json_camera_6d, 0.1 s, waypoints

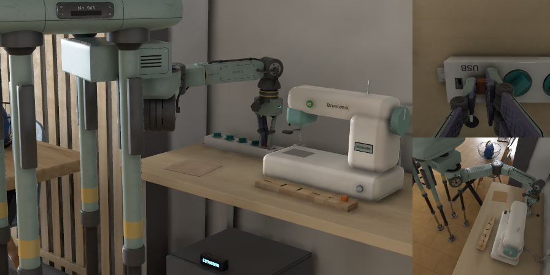R 204 11 2229, -2 97 24, -76 -16 62, 11. Base. Camera 589, 1 -97 -24
{"arm": {"position": [0.204, 0.011, 2.229], "rotation": [-0.646, 0.172, -0.744, -0.763, -0.165, 0.625], "gripper": 0.011}, "base": [0.000, 0.000, 0.000]}

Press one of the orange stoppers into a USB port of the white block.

{"arm": {"position": [0.204, 0.009, 2.229], "rotation": [-0.646, 0.177, -0.743, -0.763, -0.164, 0.625], "gripper": 0.000}, "base": [0.000, 0.000, 0.000]}
